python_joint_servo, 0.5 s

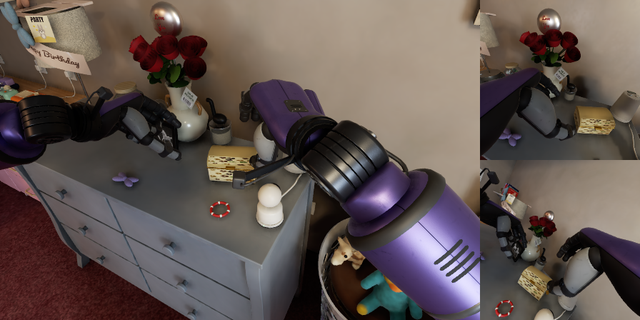R joints 66 25 -51 120 35 -60 44, 752 81 248, 36 50 -79, 65 47 60, 88, tips 26 26 217, 37 139 219, 7 140 219, -22 141 213, -48 144 191. L joints 58 65 -46 135 35 -77 111, 759 350 170, 47 -48 -74, -79 -60 -12, 77, tips 27 -11 218, 27 -152 220, 11 -76 130, -17 -70 116, -37 -69 105. Torso joints 392. Camera 232 -207 644, 67 42 -61, 49 -87 -6
right.servo_j([1.150, 0.432, -0.892, 2.093, 0.619, -1.054, 0.767])
right.gripper.move(0.088)
right.move_thumb(0.026, 0.026, 0.217)
right.move_index(0.037, 0.139, 0.219)
right.move_middle(0.007, 0.140, 0.219)
right.move_ring(-0.022, 0.141, 0.213)
right.move_little(-0.048, 0.144, 0.191)
left.servo_j([1.007, 1.136, -0.795, 2.355, 0.616, -1.340, 1.934])
left.gripper.move(0.077)
left.move_thumb(0.027, -0.011, 0.218)
left.move_index(0.027, -0.152, 0.220)
left.move_middle(0.011, -0.076, 0.130)
left.move_ring(-0.017, -0.070, 0.116)
left.move_little(-0.037, -0.069, 0.105)
torso.move(0.392)

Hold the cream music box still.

right.servo_j([1.158, 0.346, -1.038, 1.924, 0.530, -0.846, 0.546])
right.gripper.move(0.090)
right.move_thumb(0.026, 0.024, 0.217)
right.move_index(0.036, 0.140, 0.219)
left.servo_j([0.958, 1.094, -0.855, 2.249, 0.591, -1.191, 1.853])
